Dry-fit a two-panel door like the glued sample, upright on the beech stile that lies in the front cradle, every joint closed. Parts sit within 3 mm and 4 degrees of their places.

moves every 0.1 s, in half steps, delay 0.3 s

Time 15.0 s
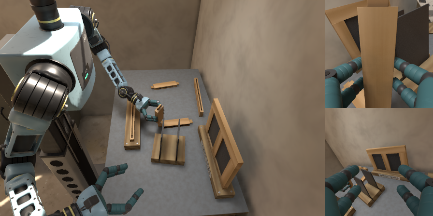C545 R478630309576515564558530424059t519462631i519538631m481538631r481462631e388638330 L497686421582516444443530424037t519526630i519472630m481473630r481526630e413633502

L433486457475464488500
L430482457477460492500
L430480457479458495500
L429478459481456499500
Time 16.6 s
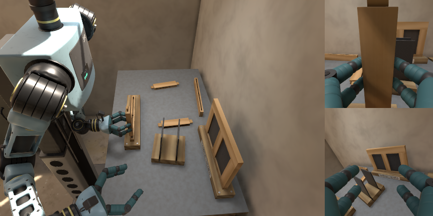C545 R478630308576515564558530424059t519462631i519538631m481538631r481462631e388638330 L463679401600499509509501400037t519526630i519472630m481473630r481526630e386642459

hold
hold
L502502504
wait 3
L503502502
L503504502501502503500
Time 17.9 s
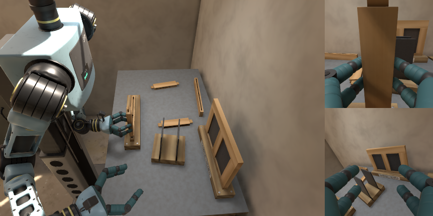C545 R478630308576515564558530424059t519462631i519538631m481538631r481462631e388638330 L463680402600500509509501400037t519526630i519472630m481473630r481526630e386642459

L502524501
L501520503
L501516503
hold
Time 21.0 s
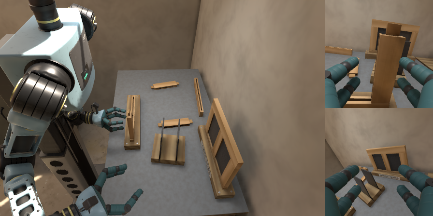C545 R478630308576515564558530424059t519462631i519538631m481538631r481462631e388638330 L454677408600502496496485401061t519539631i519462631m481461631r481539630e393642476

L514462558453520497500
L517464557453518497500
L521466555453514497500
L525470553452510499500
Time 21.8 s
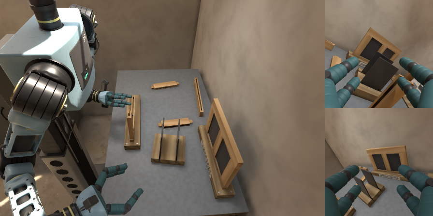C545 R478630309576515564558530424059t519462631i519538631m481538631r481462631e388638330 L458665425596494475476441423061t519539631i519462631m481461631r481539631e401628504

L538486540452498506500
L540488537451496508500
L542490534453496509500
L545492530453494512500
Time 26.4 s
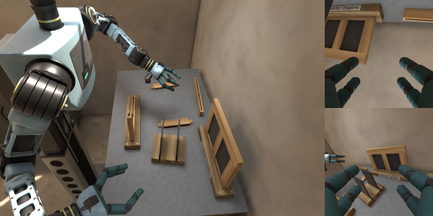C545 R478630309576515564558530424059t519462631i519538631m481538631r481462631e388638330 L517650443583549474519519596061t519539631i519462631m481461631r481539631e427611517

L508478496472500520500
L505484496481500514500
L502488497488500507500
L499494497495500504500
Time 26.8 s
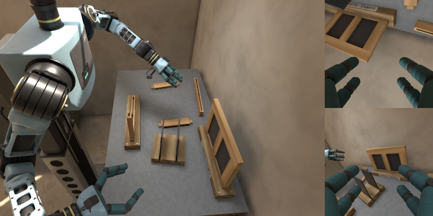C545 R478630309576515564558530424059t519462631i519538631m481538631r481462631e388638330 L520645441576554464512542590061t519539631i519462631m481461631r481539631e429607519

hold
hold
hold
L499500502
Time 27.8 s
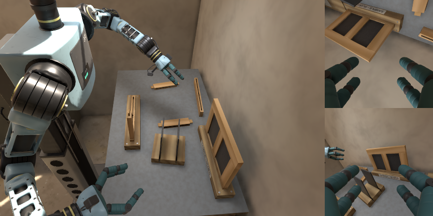C545 R478630309576515564558530424059t519462631i519538631m481538631r481462631e388638330 L521643441571556458508553584061t519539631i519462631m481461631r481539631e430605519

L542558492520486560500e609518450
L530548474528496570500e631502434
L511526462534506574500e641478424
L495496458539514575500e639456416
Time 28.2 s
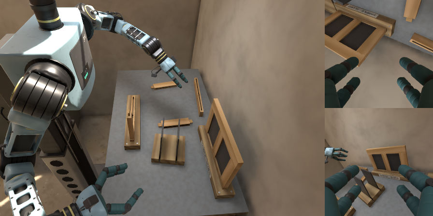C545 R478629309576515564558530424059t519462631i519538631m481538631r481462631e388638330 L525648442567565464497551586061t519539631i519462631m481461631r481539631e437609516

L483468464542518567500e625438416
L479450474541520557500e603434420
L480446484535518545500e576438433
L484458492524512528500e549456453
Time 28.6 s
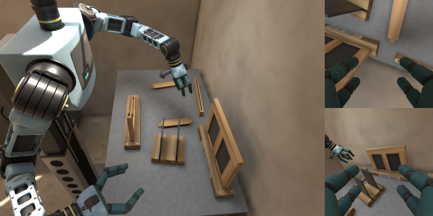C545 R478630309576515564558530424059t519462631i519538631m481538631r481462631e388638330 L529656438531593479478528593061t519539631i519461631m481461631r481539631e459608505

L489474498513506516500e525476474
Le511490488
hold
hold
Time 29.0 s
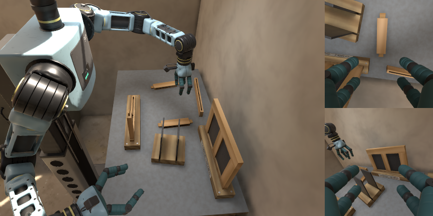C545 R478630308576515564558530424059t519462631i519538631m481538631r481462631e388638331 L525649434503600497483503598061t519539631i519461631m481461631r481539631e473598493

hold
hold
hold
hold
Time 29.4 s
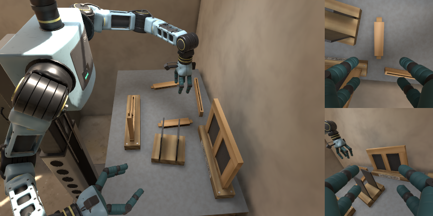C545 R478630309576515564558530424059t519462631i519538631m481538631r481462631e388638330 L525647434500600500484500599061t519539631i519461631m481461631r481539631e475596492

L494498501
hold
hold
L497500501
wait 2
L497508501t500499500i500502501m500502501r500499500
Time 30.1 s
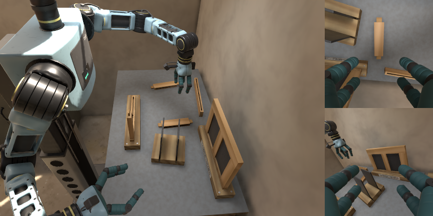C545 R478630309576515564558530424059t519462631i519538631m481538631r481462631e388638330 L525647434500600500484500599061t519539631i519461631m481461631r481539631e474596492

L497522501i500501501m500501501
L497548501m500501500
L499574502
L499594502
L497604501
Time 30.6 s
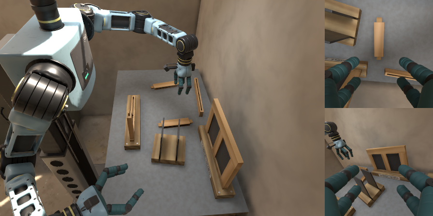C545 R478630308576515564558530424059t519462631i519538631m481538631r481462631e388638330 L524650434500600500484500599060t519538631i519462631m481462631r481538631e474597492

L497608501
L497610501
L497610501e495538479
L497610501e494538477
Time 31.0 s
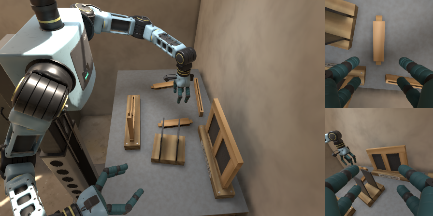C545 R478630309576515564558530424059t519462631i519538631m481538631r481462631e388638330 L525663434499600500484500599060t519538631i519462631m481462631r481538631e473603491

L497606501e495536475
L497598501
L496578502
L497552501
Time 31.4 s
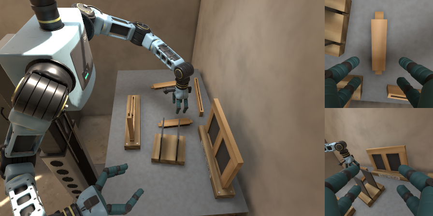C545 R478630308576515564558530424059t519462631i519538631m481538631r481462631e388638330 L525684434499600500484500599059t519538631i519462631m481462631r481538631e472610487

L497528501
L497512501
hold
hold
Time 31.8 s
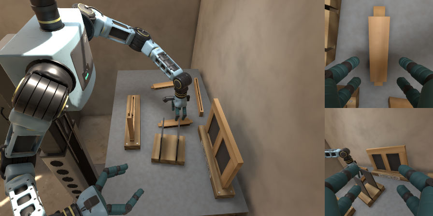C545 R478630308576515564558530424059t519462631i519538631m481538631r481462631e388638330 L525696434499600500484500599059t519538631i519462631m481462631r481538631e472615483

hold
L499506502
L499516502m500501500
L497534501t500492499i500511498m500512499r500489498
L497550501501500498500t500497500i500503499m500503500r500497499
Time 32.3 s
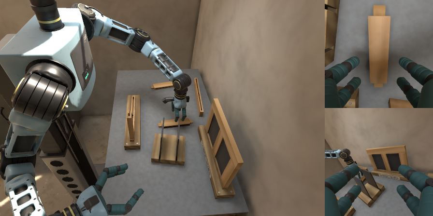C545 R478630308576515564558530424059t519462631i519538631m481538631r481462631e388638330 L524698434500600500484500599059t519538631i519462631m481462631r481538631e471616483

L498556499t500489498i500517497m500516497r500484497
L498554499t500502501i500497501m500497501r500502501
L498550499i500496501m500496501
L497546501t500505501
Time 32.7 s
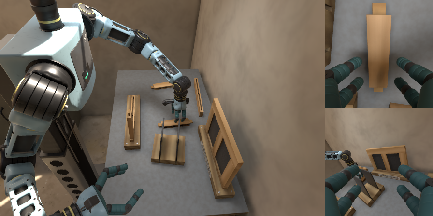C545 R478630308576515564558530424059t519462631i519538631m481538631r481462631e388638330 L525702434500600500484500599049t519534631i519468631m481468631r481533631e471618480

L497536501r500504500
L498524503
hold
hold
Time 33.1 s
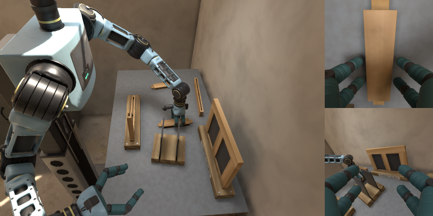C545 R478630308576515564558530424059t519462631i519538631m481538631r481462631e388638330 L525711434500600500484500599052t519535631i519467631m481467631r481533631e470621475

L499502502
Lt500494500i500505500m500505500r500495500
Lt500490500
Lt500495500i500505500m500505500r500495500
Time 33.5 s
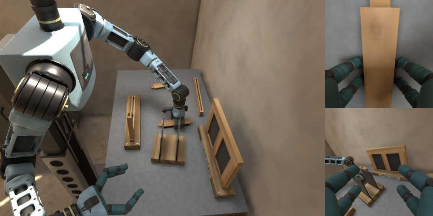C545 R478630308576515564558530424059t519462631i519538631m481538631r481462631e388638330 L524715434500600500484500599053t519535631i519466631m481466631r481535631e470623474

L497498501t500495500i500505500m500505500r500495500
Lt500501500i500505500m500505500r500495500
Lt500499500i500502500m500501500r500499500
Lt500487497i500518495m500518495r500483496
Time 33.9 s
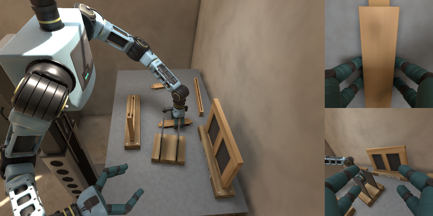C545 R478630308576515564558530424059t519462631i519538631m481538631r481462631e388638330 L525715434500600500484500599042t519528631i519469631m481469631r481531631e470623473

Lt500475491i500534486m500534486r500467487
L499498502t500470487i500542478m500542478r500458479
L499490502t500474490i500538482m500538482r500463483
L497478501t500478492i500535485m500535485r500467486
L497456501t500479492i500533486m500533486r500470487
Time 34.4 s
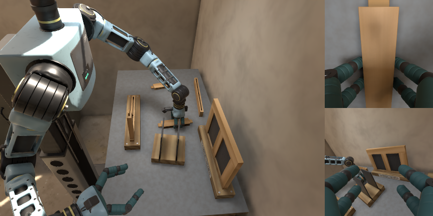C545 R478630308576515564558530424059t519462631i519538631m481538631r481462631e388638330 L524715434500600500484500599038t519527631i519472631m481472631r481527631e470623474

L498442499t500480493i500532487m500531487r500471488
L500444500t500481494i500531488m500530488r500472489
L499456502
L497474501i500530488
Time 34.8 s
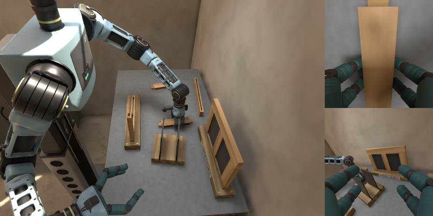C545 R478630308576515564558530424059t519462631i519538631m481538631r481462631e388638330 L524712434501600500484500599036t519525630i519473631m481473631r481526630e470622476

L497486501
hold
hold
hold
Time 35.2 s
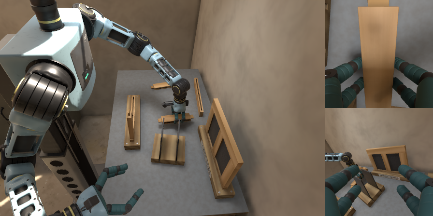C545 R478630309576515564558530424059t519462631i519538631m481538631r481462631e388638330 L524704434501600500484500599037t519526630i519473631m481473631r481526631e470619480

L496498499496498499500e501494506
L491498499491494499500
L484498499485486497500
L478498497479478495500
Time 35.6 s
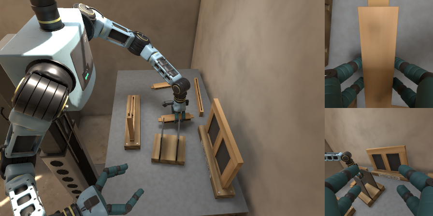C545 R478630308576515564558530424059t519462631i519538631m481538631r481462631e388638330 L524704434500600500484500599037t519526630i519473631m481473631r481526631e470619480

L472498498473472494500
L468498498468470493500
L467496499466468494500
L467494499466468494500
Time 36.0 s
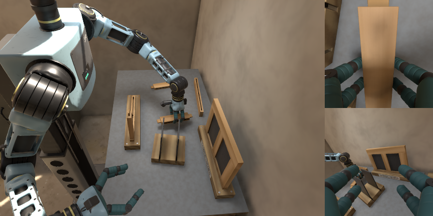C545 R478630308576515564558530424059t519462631i519538631m481538631r481462631e388638330 L523703434502600493477507597037t519526630i519473631m481473631r481526631e469618484

L468492500466468494500
L470492501467470495500
L470490501467470495500
L468490500466468496500
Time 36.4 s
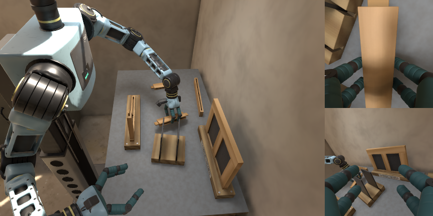C545 R478630309575515564558530424059t519462631i519538631m481538631r481462631e388638330 L518703433509597476461525588037t519526630i519473631m481473631r481526631e461620493

L467488502465468495500
L467488502465468495500
L468488505465468495500
L468486505465468495500
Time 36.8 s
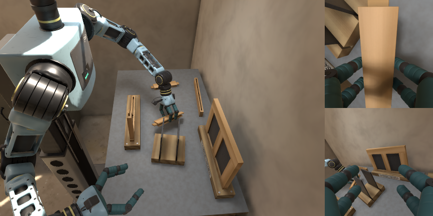C545 R478630309576515564558530424059t519462631i519538631m481538631r481462631e388638330 L513702432517590461447542574037t519526630i519473631m481473631r481526631e452621501

L468484505465468495500
L469484503465468495500
L469484503465468495500
L468484505466468496500
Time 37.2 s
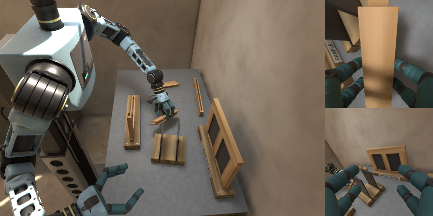C545 R478630309575515564558530424059t519462631i519538631m481538631r481462631e388638330 L508699433530579446435558549037t519526630i519473631m481473631r481526631e442620507

L468482505466468496500
L468482505466468496500
L466482504465468495500
L468482505465468495500
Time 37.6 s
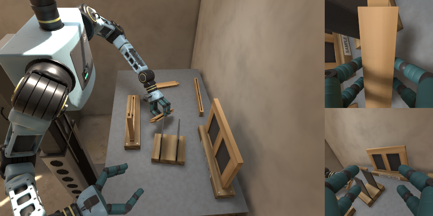C545 R478630309576515564558530424059t519462631i519538631m481538631r481462631e388638330 L503696433542567439430567524037t519526630i519473631m481473631r481526631e433620511

L469482503467470495500
L469482503467472495500
L469482506467470495500
L467482506465468495500
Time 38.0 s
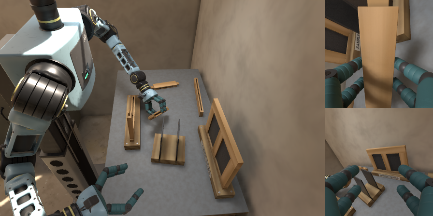C545 R478630309576515564558530424059t519462631i519538631m481538631r481462631e388638330 L499693434554555436429570500037t519526630i519473631m481473631r481526631e424620513

L465480505465468495500
L465480505465468495500
L465480505465468495500
L465480505465468495500
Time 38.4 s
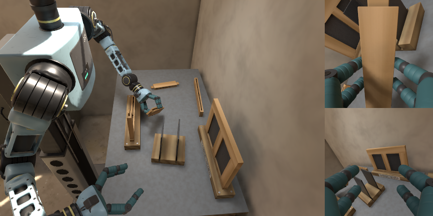C545 R478630309576515564558530424059t519462631i519538631m481538631r481462631e388638330 L494690435566541437433569474037t519526630i519473631m481473631r481526631e416620513

L463480504465468495500
L463480504466466494500
L463482504466466494500
L462482503467468495500
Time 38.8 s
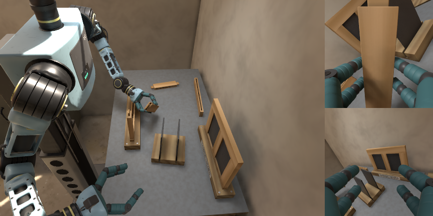C545 R478630309576515564558530424059t519462631i519538631m481538631r481462631e388638330 L488686436580525445443562446037t519526630i519473631m481473631r481526631e411621512

L462482503466468496500
L460482502466468496500
L458482501465466495500
L458482501467466495500
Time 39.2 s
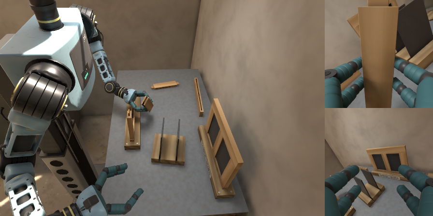C545 R478630309576515564558530424059t519462631i519538631m481538631r481462631e388638330 L482682437589513457457550425037t519526630i519473631m481473631r481526631e405623510

L460484499467466495500
L460484499469468496500
L456486497468468498500
L455488496470468499500
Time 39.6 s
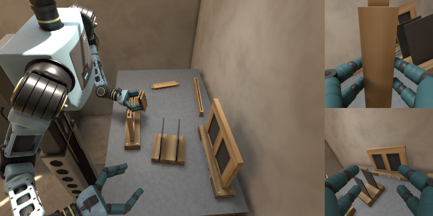C545 R478630309576515564558530424059t519462631i519538631m481538631r481462631e388638330 L476680438596505471471537411037t519526630i519473631m481473631r481526631e399626505

L453490495470468499500
L453492495470468499500t500482494r500473489
L457502495474474499500
L466508496480480501500
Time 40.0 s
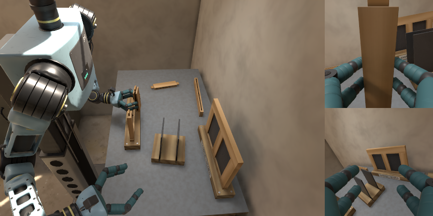C545 R478630309576515564558530424059t519462631i519538631m481538631r481462631e388638330 L469677438599500489489520403037t519526630i519473631m481473631r481526630e393629500

L481510497487488501500
L491506499t500481494i500531487m500531487r500471488
hold
hold
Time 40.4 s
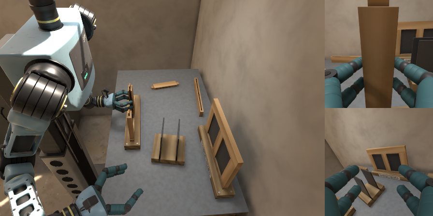C545 R478630308576515564558530424059t519462631i519538631m481538631r481462631e388638330 L461677437600500506506503400037t519526630i519473631m481473631r481526630e388631493

hold
hold
hold
L504500501
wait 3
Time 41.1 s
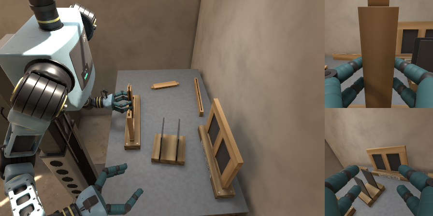C545 R478630309576515564558530424059t519462631i519538631m481538631r481462631e388638330 L460678437600500508508501400037t519526630i519473631m481473631r481526630e387632492

hold
L500504500
L500510500500498500500
hold
hold
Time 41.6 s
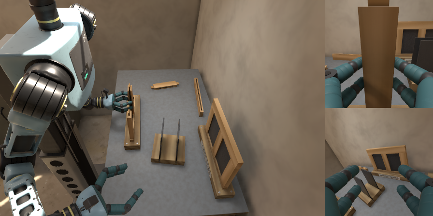C545 R478630309576515564558530424059t519462631i519538631m481538631r481462631e388638330 L461678437600500508508501400037t519526630i519473631m481473631r481526630e387632492

hold
hold
L499502502
L499506502
L499510502497502501500
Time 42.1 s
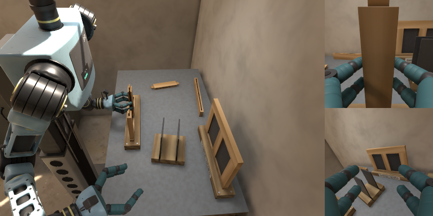C545 R478630308576515564558530424059t519462631i519538631m481538631r481462631e388638330 L461679437600500508508501400037t519526630i519473631m481473631r481526630e387633491

L499516502
L500522500
L500526500
L500526500
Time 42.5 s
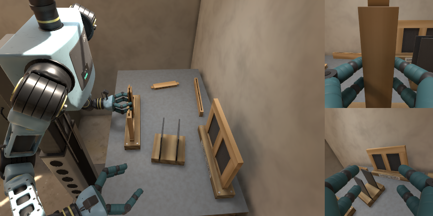C545 R478630309576515564558530424059t519462631i519538631m481538631r481462631e388638330 L461680437600500508508501400037t519526630i519473631m481473631r481526630e388633490

L500526500
L500522500
L500516500
hold
